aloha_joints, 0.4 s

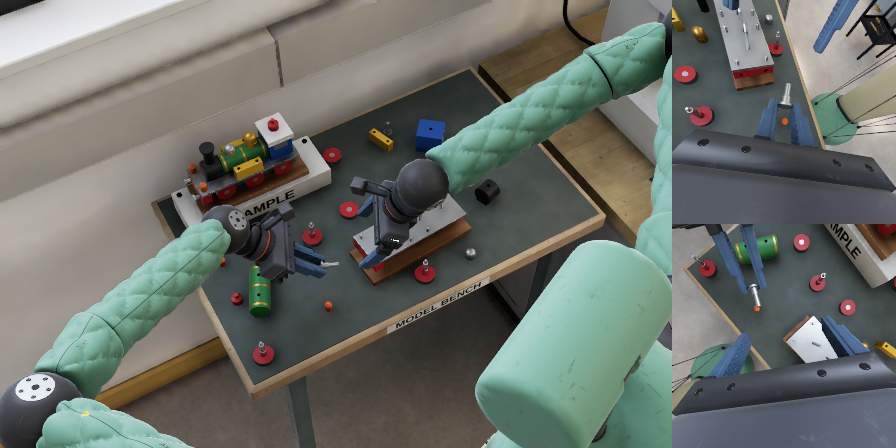R joints 102 61 -123 131 -123 48 33, 642 -217 166, 40 28 -88, 74 -66 13, 99. L joints 86 24 -109 93 138 -53 96, 679 -126 124, -47 -58 -66, -79 61 2, 19. Torso joints 803. Base. Camera -73 438 1552, 45 -37 -81, -67 -74 -4
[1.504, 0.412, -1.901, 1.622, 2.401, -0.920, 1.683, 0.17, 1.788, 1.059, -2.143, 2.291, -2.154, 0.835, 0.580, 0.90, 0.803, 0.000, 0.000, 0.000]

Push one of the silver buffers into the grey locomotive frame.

[1.536, 0.389, -2.029, 1.719, 2.298, -0.553, 1.969, 0.00, 1.772, 1.085, -2.143, 2.185, -1.866, 0.937, 0.067, 0.90, 0.804, 0.000, 0.000, 0.000]
